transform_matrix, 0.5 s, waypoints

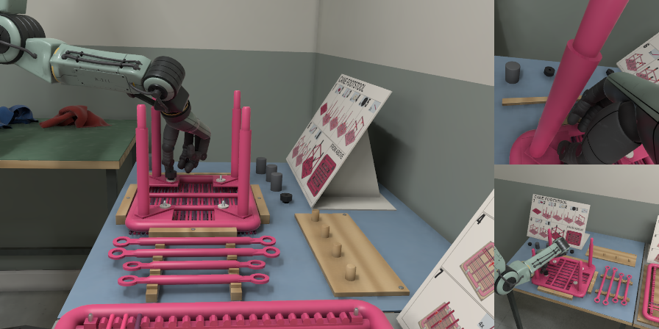R 482 121 56, -20 8 -98, 38 92 -1, 29, tips 26 34 148, 31 82 150, 8 82 150, -13 49 80. Base. Camera 833 -947 372, -16 95 -27, 98 18 3
matrix: -0.903 0.380 -0.200 0.482 0.373 0.925 0.076 0.121 0.214 -0.006 -0.977 0.056; gripper: 0.029; thumb: 0.026 0.034 0.148; index: 0.031 0.082 0.150; middle: 0.008 0.082 0.150; ring: -0.013 0.049 0.080
base: 0.000 0.000 0.000

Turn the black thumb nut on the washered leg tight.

matrix: -0.905 0.379 -0.195 0.502 0.371 0.925 0.078 0.099 0.210 -0.002 -0.978 0.057; gripper: 0.030; thumb: 0.016 0.032 0.149
